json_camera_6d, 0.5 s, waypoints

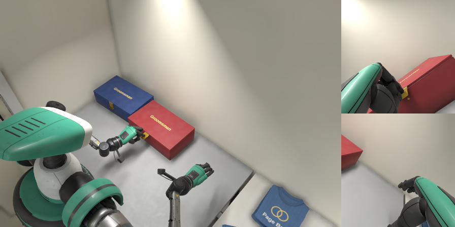R 122 285 1187, 26 44 86, 63 -75 19, 96, tips 15 -12 123, 21 104 125, 4 106 125, -12 107 122, -28 105 102. L -147 117 1404, 58 10 81, -50 83 26, 0, tips 21 -44 80, 18 -47 124, 6 -43 74, -10 -40 66, -22 -39 60. Base. Camera 1205, -1 -69 -73
{"right": {"position": [0.122, 0.285, 1.187], "rotation": [-0.732, -0.495, 0.468, 0.631, -0.752, 0.193], "gripper": 0.096, "thumb": [0.015, -0.012, 0.123], "index": [0.021, 0.104, 0.125], "middle": [0.004, 0.106, 0.125], "ring": [-0.012, 0.107, 0.122], "little": [-0.028, 0.105, 0.102]}, "left": {"position": [-0.147, 0.117, 1.404], "rotation": [0.638, 0.555, -0.534, -0.502, 0.825, 0.259], "gripper": 0.000, "thumb": [0.021, -0.044, 0.080], "index": [0.018, -0.047, 0.124], "middle": [0.006, -0.043, 0.074], "ring": [-0.010, -0.040, 0.066], "little": [-0.022, -0.039, 0.060]}, "base": [0.000, 0.000, 0.000]}

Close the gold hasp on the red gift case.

{"right": {"position": [0.122, 0.286, 1.187], "rotation": [-0.732, -0.495, 0.468, 0.631, -0.751, 0.193], "gripper": 0.096, "thumb": [0.015, -0.013, 0.123], "index": [0.021, 0.105, 0.124], "middle": [0.004, 0.107, 0.125], "ring": [-0.012, 0.107, 0.122], "little": [-0.028, 0.105, 0.102]}, "left": {"position": [-0.147, 0.126, 1.413], "rotation": [0.666, 0.537, -0.518, -0.485, 0.839, 0.246], "gripper": 0.000, "thumb": [0.021, -0.044, 0.080], "index": [0.018, -0.048, 0.124], "middle": [0.006, -0.043, 0.074], "ring": [-0.010, -0.040, 0.066], "little": [-0.022, -0.039, 0.060]}, "base": [0.000, 0.000, 0.000]}
